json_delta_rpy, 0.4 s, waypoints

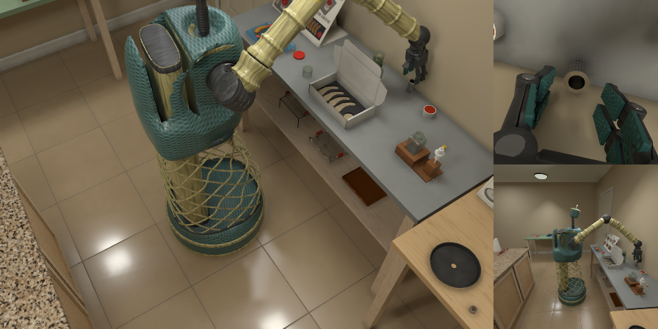R 904 -281 103, 22 1 -98, -8 100 0, 60. Base. Camera -401 -1418 1569, 24 55 -80, 91 -42 -2

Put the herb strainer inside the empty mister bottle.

{"arm": {"position": {"x": -0.2, "y": -2.5, "z": -28.0}, "grip": 0.49}}
